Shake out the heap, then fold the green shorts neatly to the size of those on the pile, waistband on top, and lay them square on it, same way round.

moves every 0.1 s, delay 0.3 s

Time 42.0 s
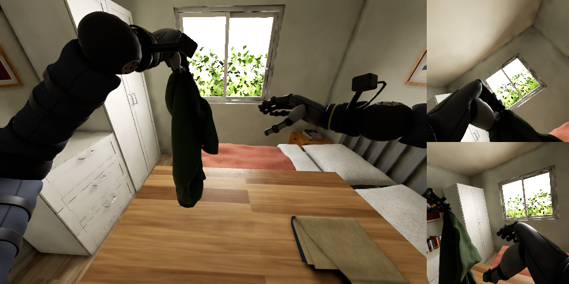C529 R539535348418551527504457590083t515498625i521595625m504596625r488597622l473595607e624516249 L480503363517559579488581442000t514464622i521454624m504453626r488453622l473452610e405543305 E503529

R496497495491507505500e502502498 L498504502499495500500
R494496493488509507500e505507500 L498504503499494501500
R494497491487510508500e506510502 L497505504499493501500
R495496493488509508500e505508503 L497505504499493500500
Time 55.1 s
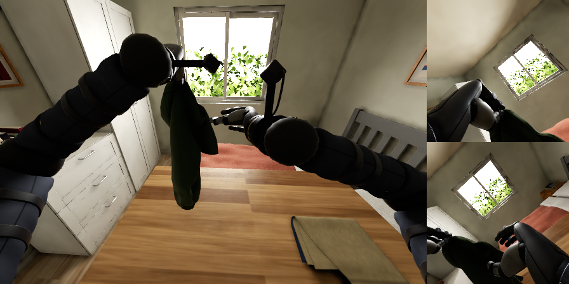C529 R505533346420522556557500582047t515516624i521577625m504578625r488578622l472580609e601557299 L476509368496562578503579438000t514464622i521454624m504453626r488453622l473452610e410542308 E503529

R490515500t500502500i500498500m500498500
R490512500t500509499i500495500
R490509500t499498500i500501500
R489506502i500501500
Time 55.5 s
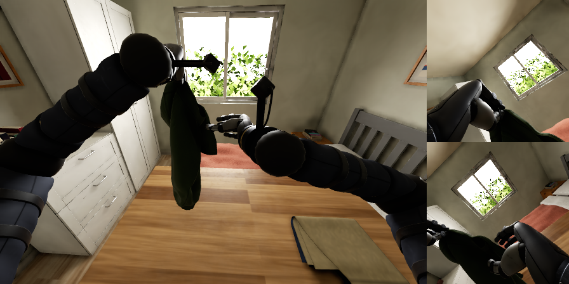C529 R501539346420522556557500582038t515522624i521573625m504575625r488574622l472576609e599560300 L476509368496562578503578438000t514464622i521454624m504453626r488453622l473452610e410542307 E503529

R488504504t500496501e490498505
R488503507
R488502508
R490502509
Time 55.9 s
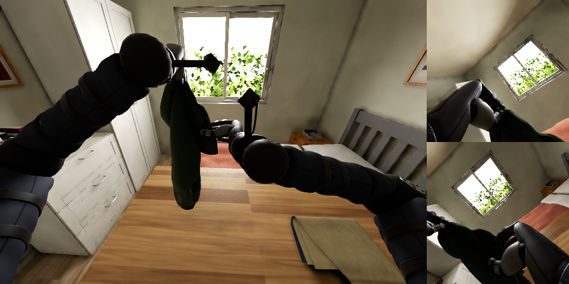C529 R497543347420522556557500582036t515522624i521573625m504573625r488573622l472576609e595563302 L476509368496562578503579438000t514464622i521454624m504453626r488453622l473452610e410542308 E503529

R493501509
R496498510
R498494510
R498490508
